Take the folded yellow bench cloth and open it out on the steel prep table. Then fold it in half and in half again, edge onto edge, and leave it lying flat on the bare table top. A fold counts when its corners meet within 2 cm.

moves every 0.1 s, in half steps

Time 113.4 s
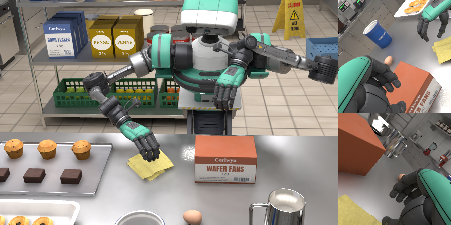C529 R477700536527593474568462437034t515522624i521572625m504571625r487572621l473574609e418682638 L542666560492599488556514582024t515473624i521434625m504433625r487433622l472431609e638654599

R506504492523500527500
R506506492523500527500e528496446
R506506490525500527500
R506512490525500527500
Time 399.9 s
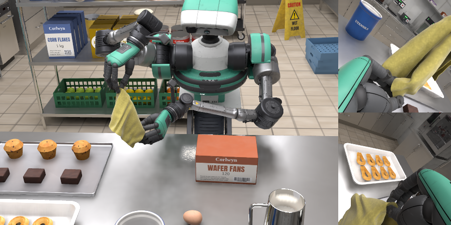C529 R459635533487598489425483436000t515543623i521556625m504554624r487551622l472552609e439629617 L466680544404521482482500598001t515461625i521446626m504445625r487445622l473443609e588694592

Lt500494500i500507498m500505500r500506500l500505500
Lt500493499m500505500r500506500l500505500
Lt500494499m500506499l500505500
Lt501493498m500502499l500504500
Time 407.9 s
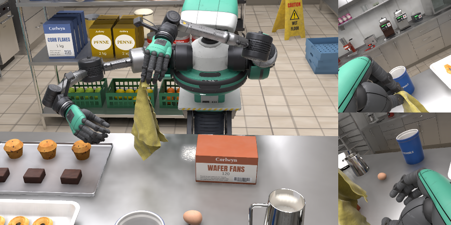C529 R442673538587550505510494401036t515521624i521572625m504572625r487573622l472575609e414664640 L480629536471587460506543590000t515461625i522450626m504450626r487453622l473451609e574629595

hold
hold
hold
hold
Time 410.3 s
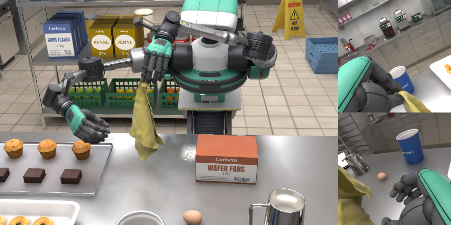C529 R442673538587550505510494401036t515521624i521572625m504572625r487573622l472575609e414664640 L480629536471587461506543590000t515461625i522450626m504450626r487453622l473451609e574629595

hold
hold
hold
hold
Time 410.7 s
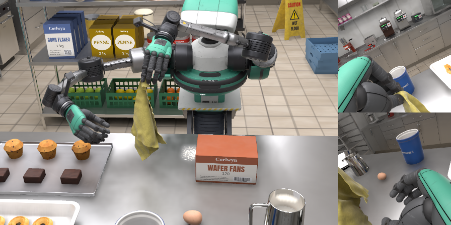C529 R442673538587550505510494401036t515521624i521572625m504572625r487573622l472575609e414664640 L480629536471587461506543590000t515461625i522450626m504450626r487453622l473451609e574629595

hold
hold
hold
hold
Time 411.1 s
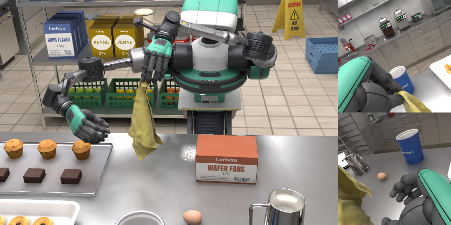C529 R442673538587550505510494401036t515521624i521572625m504572625r487573622l472575609e414664640 L480629536471587461506543590000t515461625i522450626m504450626r487453622l473451609e574629595

hold
hold
hold
hold
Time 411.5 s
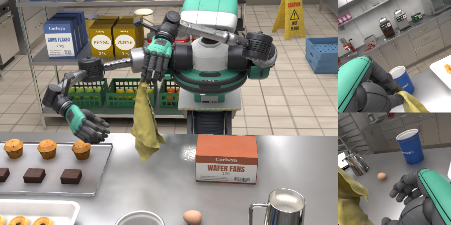C529 R442673538587550505510494401036t515521624i521572625m504572625r487573622l472575609e414664640 L480629536471587461506543590000t515461625i522450626m504450626r487453622l473451609e574629595

hold
hold
hold
hold
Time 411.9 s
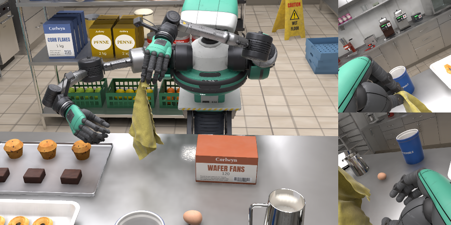C529 R442673538587550505510494401036t515521624i521572625m504572625r487573622l472575609e414664640 L480629536471587461506543590000t515461625i522450626m504450626r487453622l473451609e574629595

hold
hold
hold
hold
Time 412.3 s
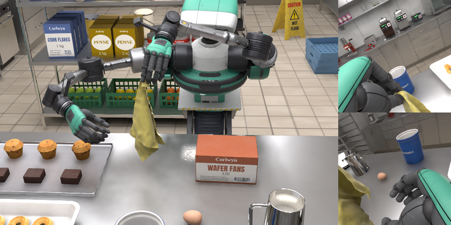C529 R442673538587550505510494401036t515521624i521572625m504572625r487573622l472575609e414664640 L480629536471587461506543590000t515461625i522450626m504450626r487453622l473451609e574629595

hold
hold
hold
hold
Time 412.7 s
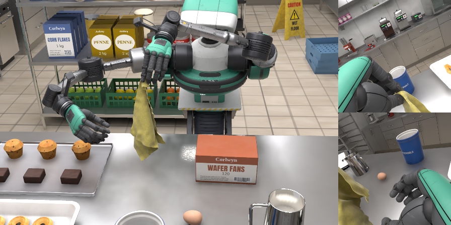C529 R442673538587550505510494401036t515521624i521572625m504572625r487573622l472575609e414664640 L480629536471587461506543590000t515461625i522450626m504450626r487453622l473451609e574629595

hold
hold
hold
hold
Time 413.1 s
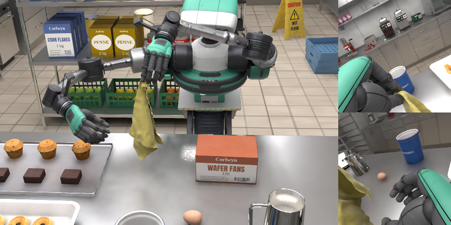C529 R442673538587550505510494401036t515521624i521572625m504572625r487573622l472575609e414664640 L480629536471587461506543590000t515461625i522450626m504450626r487453622l473451609e574629595

hold
hold
hold
hold
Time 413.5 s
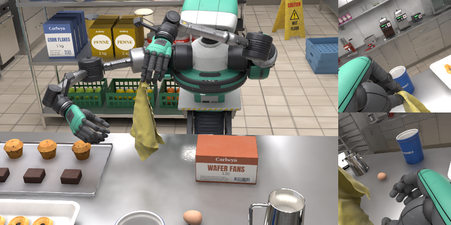C529 R442673538587550505510494401036t515521624i521572625m504572625r487573622l472575609e414664640 L480629536471587461506543590000t515461625i522450626m504450626r487453622l473451609e574629595

hold
hold
hold
hold
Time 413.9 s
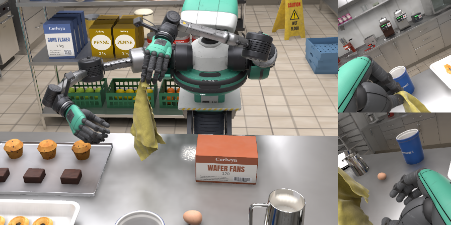C529 R442673538587550505510494401036t515521624i521572625m504572625r487573622l472575609e414664640 L480629536471587461506543590000t515461625i522450626m504450626r487453622l473451609e574629595

hold
hold
hold
hold
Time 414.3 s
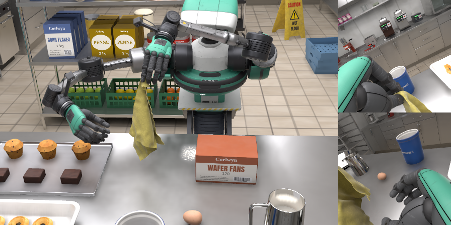C529 R442673538587550505510494401036t515521624i521572625m504572625r487573622l472575609e414664640 L480629536471587461506543590000t515461625i522450626m504450626r487453622l473451609e574629595

hold
hold
hold
hold
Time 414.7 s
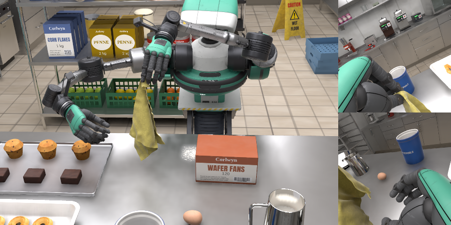C529 R442673538587550505510494401036t515521624i521572625m504572625r487573622l472575609e414664640 L480629536471587461506543590000t515461625i522450626m504450626r487453622l473451609e574629595

hold
hold
hold
hold
hold
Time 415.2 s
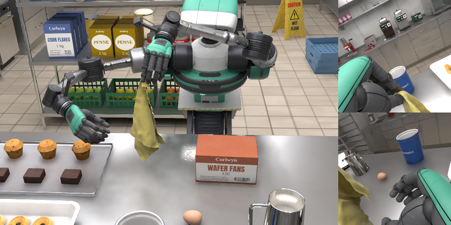C529 R442673538587550505510494401036t515521624i521572625m504572625r487573622l472575609e414664640 L480629536471587461506543590000t515461625i522450626m504450626r487453622l473451609e574629595

hold
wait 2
R510498500500506500500t500502500i500499500m500498500r500498500l500498500
R522494499500512498500t500503500m500499500
R535490500501520498500t500508499i500497500m500498500
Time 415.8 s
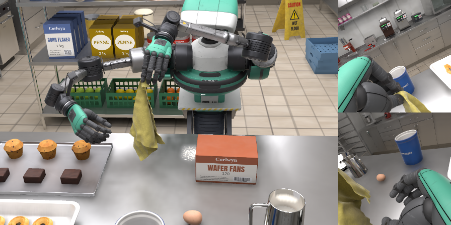C529 R444672538587549502505494400034t515522624i521572625m504571625r487571622l472573609e414664643 L480629536471587461506543590000t515461625i522450626m504450626r487453622l473451609e574629595

R541488498501526498500t500501500i500501500
R545486497500528498500i500499500
R545486497500526498500
R537488499500522498500
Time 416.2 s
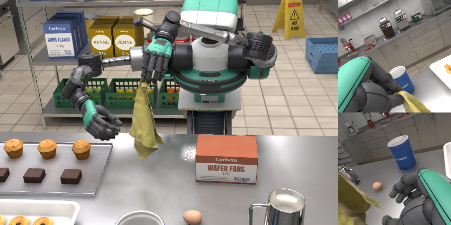C529 R453670536587548486486495401032t515524624i521571625m504570625r487571622l472573609e411662650 L480629536471587461506543590000t515461625i522450626m504450626r487453622l473451609e574629595

R527490500500516498500
R514494499
R506498499500502500500
R500500500
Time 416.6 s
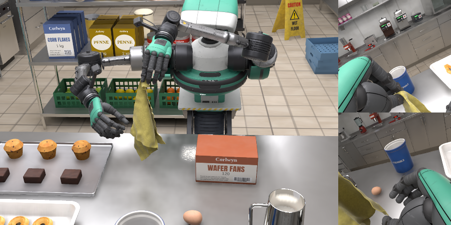C529 R457668536586547479479495402032t515524624i521570625m504570625r487571622l472573609e411662652 L480629536471587461506543590000t515461625i522450626m504450626r487453622l473451609e574629595

hold
hold
hold
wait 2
R516508496
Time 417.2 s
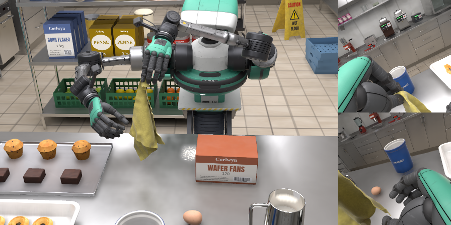C529 R457668536586547479479495402032t515524624i521570625m504570625r487571622l472573609e411662652 L480629536471587461506543590000t515461625i522450626m504450626r487453622l473451609e574629595

R530516495
R535520493
R531518492
R523514494
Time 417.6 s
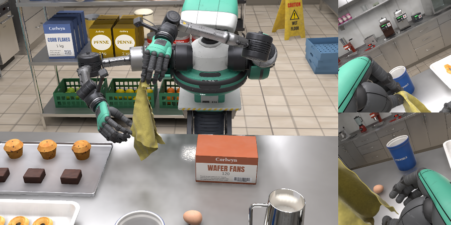C529 R462672535586547479479495402032t515524624i521570625m504570625r487571622l472573609e411663650 L480629536471587461506543590000t515461625i522450626m504450626r487453622l473451609e574629595

R516508498
R508502500
hold
hold
R500500500
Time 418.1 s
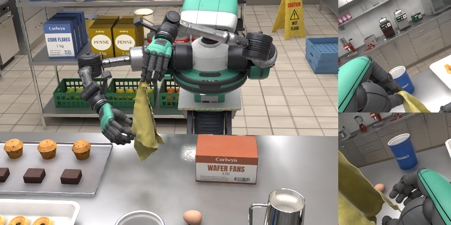C529 R465674534586547479479495402032t515524624i521570625m504570625r487571622l472573609e412663650 L480629536471587461506543590000t515461625i522450626m504450626r487453622l473451609e574629595

Rt500503500i500498500m500497500r500497500l500497500
Rt500505500i500496500m500495500r500494500l500495500
Rm500495500l500495500
Rt500504500i500496500m500495500r500494500l500495500
Rt500504500i500496500m500495500r500494500l500495500
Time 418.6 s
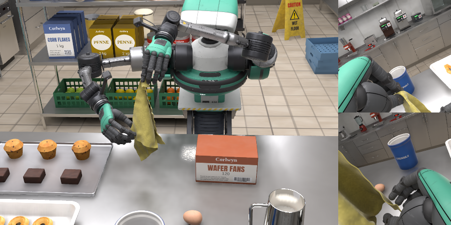C529 R465674534586547479479495402022t515529624i521566625m504565625r487565622l472567609e412663650 L480629536471587461506543590000t515461625i522450626m504450626r487453622l473451609e574629595

Rt500504500i500496500m500495500r500494500l500495500
Rt500504500i500496500m500495500r500494500l500495500
Rt499504500i500496500m500495500r500494500l500495500
Rt499504500i500496500m500495500r500494500l500495500
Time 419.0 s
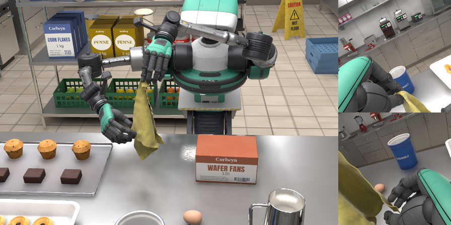C529 R465674534586547479479495402012t515533624i521561625m504558625r487557622l472561609e412663650 L480629536471587461506543590000t515461625i522450626m504450626r487453622l473451609e574629595

Rt500504500i500496500m500495500r500494500l500495500
Rt500505500i500496500m500495500l501495500
Rt500505500i500496500m500495500r500494500l501495500
Rt500505500i500495500m500494500l500495500
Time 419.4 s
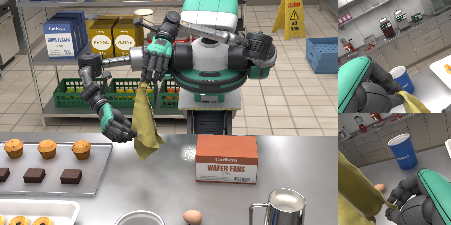C529 R465674534586547479479495402001t515538624i521557625m504552626r487551622l473555609e412663650 L480629536471587461506543590000t515461625i522450626m504450626r487453622l473451609e574629595

Rt500505500i500495500m500494500r500496499l500495500
Rt500506500i500495500l500495500
Rt500507500i500494500
Rt500506499i500494499
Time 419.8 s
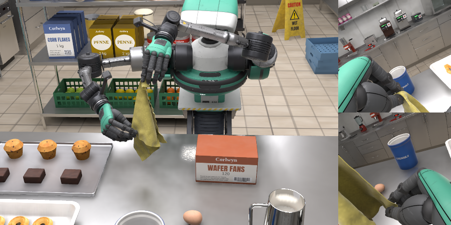C529 R465674534586547479479495402000t515540626i521554626m504549627r487547621l472549609e412663650 L480629536471587461506543590000t515461625i522450626m504450626r487453622l473451609e574629595

Rt500506498i500496499
Rt500513496i499493497m501496497
Rt501518495i499491497m501495497
Rt501519494i499490497m501495497
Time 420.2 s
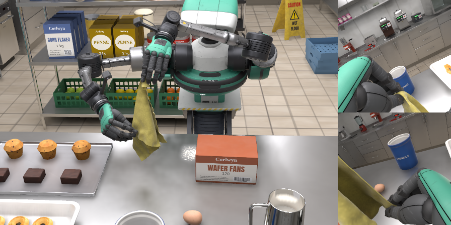C529 R465674534586547479479495402000t515539626i521551626m504549626r487547621l472549609e412663650 L480629536471587461506543590000t515461625i522450626m504450626r487453622l473451609e574629595

Rt501519494
Rm500494497
hold
hold
hold
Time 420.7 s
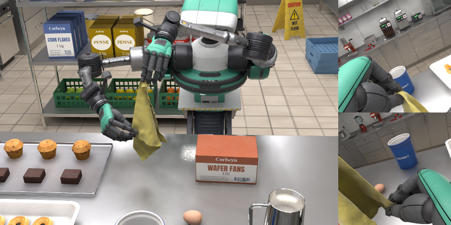C529 R465674534586547479479495402000t515541626i522552626m504549626r487547621l472549609e412663650 L480629536471587461506543590000t515461625i522450626m504450626r487453622l473451609e574629595

hold
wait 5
R489492505498498509500 L508504506501502498500
R478486510498496517500 L516508515503502495500e520490499
R466478514496494528500 L526514520504502493500e529482501
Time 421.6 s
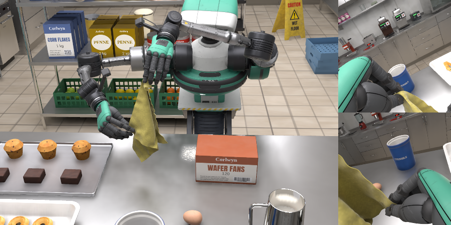C529 R462672535582554480481493402000t515541626i522552626m504549626r487547621l472549609e411662650 L482630538473588462508542591000t515461625i522450626m504450626r487453622l473451609e576628595

R462472520496490534500 L531518525506502490500e535486500
R459470525497490538500 L533522527508502490500e532494496
R461466526497492538500 L531522525508502490500
R468466528497494538500 L529526524508502490500
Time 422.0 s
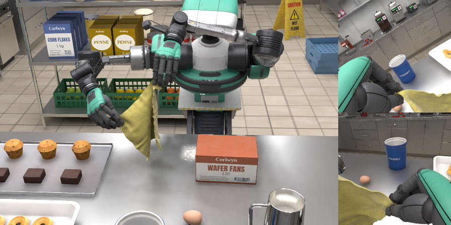C529 R453666541565574483490486401000t515541626i522552626m504549626r487547621l472549609e411660652 L489635543479592467512537592000t514461625i522450626m504450626r487453622l473451609e583626594

R477464530497494538500 L527526524507500488500
R484462535497496538500 L527528524507500488500
R487462540495498538500 L529528524507500488500
R490460542495498538500 L527528524508500490500
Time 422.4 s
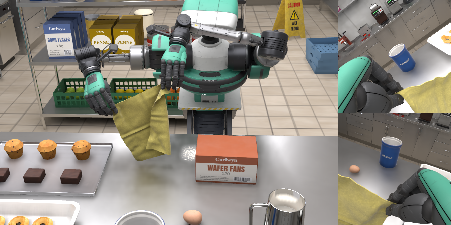C529 R448659549542589482497481402000t515541626i522552626m504549626r487547621l472549609e411658655 L495641549486595471515531594000t514461625i522450626m504450626r487453622l473451609e587627593

R492460541497498538500 L527528524506500490500
R494460541497498538500 L527530524505500488500
R494462541496498536500 L526528522507500488500
R494468534497498530500 L521522519506500490500
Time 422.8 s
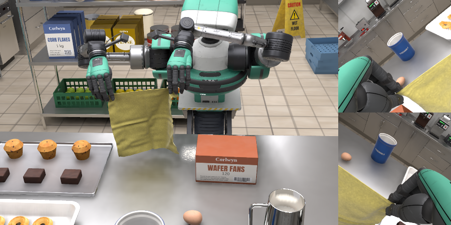C529 R446652556520596480503479402000t515541626i522552626m504549626r487547621l472549609e411656657 L500647553493597475517526595000t515460625i522449626m504450626r487453622l473451609e591628592

R496478526497498523500 L516516515505500495500
R497488513
R497496503501500504500
hold
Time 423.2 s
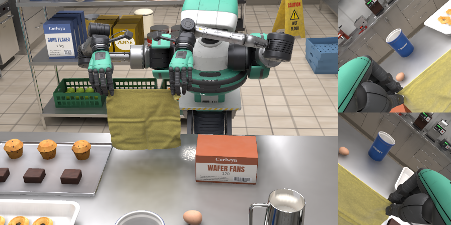C529 R446650560510597479506479402000t515542626i522553626m504549626r487547621l472549609e411655657 L502649555495597477518524596000t515460625i522449626m504450626r487453622l473451609e592628592

hold
R498500500
hold
hold
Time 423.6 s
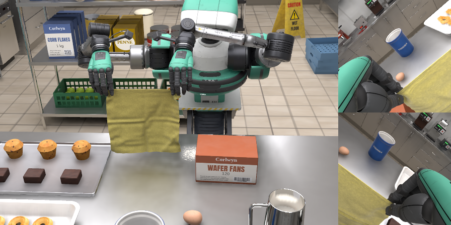C529 R446650560509597479506479402000t515542626i522553626m504549626r487547621l472549609e411655657 L502649555495597477518523596000t515460625i522449626m504450626r487453622l473451609e592628592

hold
hold
hold
hold
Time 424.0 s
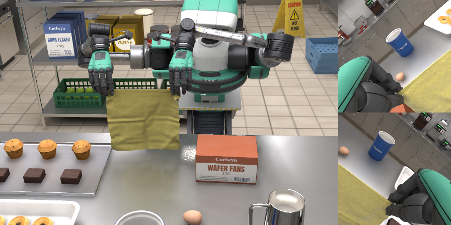C529 R446650560509597479506479402000t515542626i522553626m504549626r487547621l472549609e411655657 L502649555495597477518523596000t515460625i522449626m504450626r487453622l473451609e592628592

hold
hold
hold
hold
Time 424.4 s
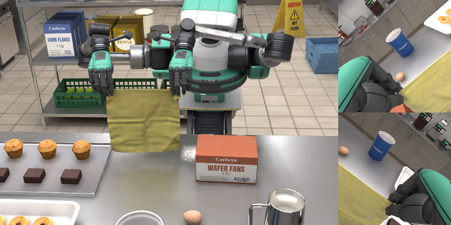C529 R446650560509597479506479402000t515542626i522553626m504549626r487547621l472549609e411655657 L502649555495597477518523596000t515460625i522449626m504450626r487453622l473451609e592628592

hold
hold
hold
hold
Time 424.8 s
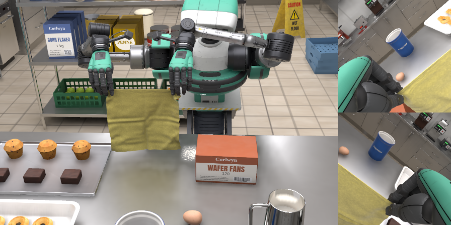C529 R446650560509597479506479402000t515542626i522553626m504549626r487547621l472549609e411655657 L502649555495597477518523596000t515460625i522449626m504450626r487453622l473451609e592628592

hold
hold
hold
hold
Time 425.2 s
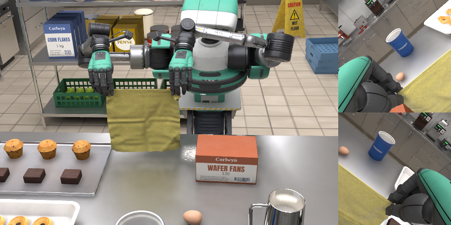C529 R446650560509597479506479402000t515542626i522553626m504549626r487547621l472549609e411655657 L502649555495597477518523596000t515460625i522449626m504450626r487453622l473451609e592628592

hold
hold
hold
hold
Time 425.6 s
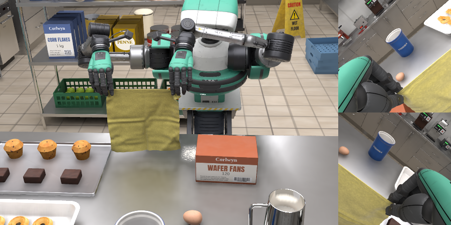C529 R446650560509597479506479402000t515542626i522553626m504549626r487547621l472549609e411655657 L502649555495597477518523596000t515460625i522449626m504450626r487453622l473451609e592628592

hold
hold
hold
hold
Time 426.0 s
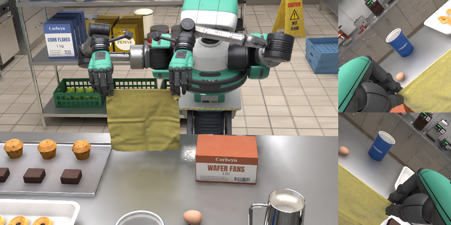C529 R446650560509597479506479402000t515542626i522553626m504549626r487547621l472549609e411655657 L502649555495597477518523596000t515460625i522449626m504450626r487453622l473451609e592628592

hold
hold
hold
hold
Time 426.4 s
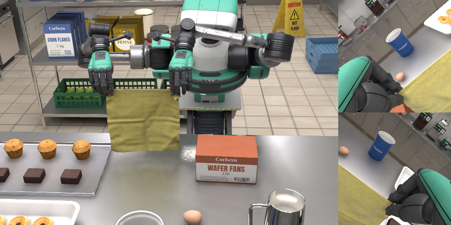C529 R446650560509597479506479402000t515542626i522553626m504549626r487547621l472549609e411655657 L502649555495597477518523596000t515460625i522449626m504450626r487453622l473451609e592628592

hold
hold
R505510511502500500500 L507508511502498491500
R512522522504500501500 L509520520504496484500
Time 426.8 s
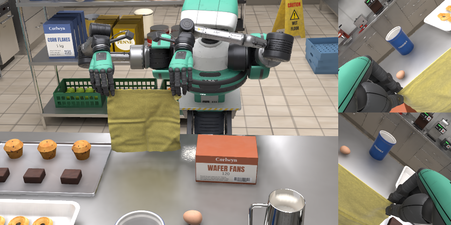C529 R447651561509598480506480402000t515542626i522553626m504549626r487547621l472549609e411656657 L503651557499598478518522596000t515460625i522449626m504450626r487453622l473451609e592628592

R513536511506500501500 L509534512504496483500e486494503
R512546489506500501500 L507542494504496483500
R507550461506500501500 L504546466505498488500
R500550442 L498546443
